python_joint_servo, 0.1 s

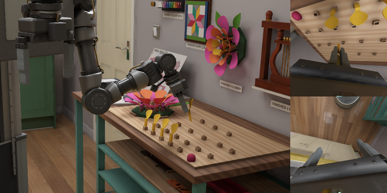R joints 124 36 -118 108 -75 24 159, 505 -279 1260, 0 0 -100, 0 100 0, 110. L joints 10 -3 54 119 -4 -99 -13, 375 547 991, 35 23 -91, -62 79 -4, 9. Torso joints 927. Base. Camera 1203 -893 1432, -57 79 -23, 81 59 2
right.servo_j([2.165, 0.621, -2.054, 1.889, -1.312, 0.414, 2.776])
right.gripper.move(0.110)
left.servo_j([0.171, -0.057, 0.948, 2.080, -0.072, -1.728, -0.233])
left.gripper.move(0.009)
torso.move(0.927)
base.move(0.000, 0.000, 0.000)

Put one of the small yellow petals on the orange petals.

right.servo_j([2.166, 0.621, -2.053, 1.893, -1.312, 0.414, 2.780])
left.servo_j([0.306, -0.020, 1.189, 2.038, -0.033, -1.785, -0.600])
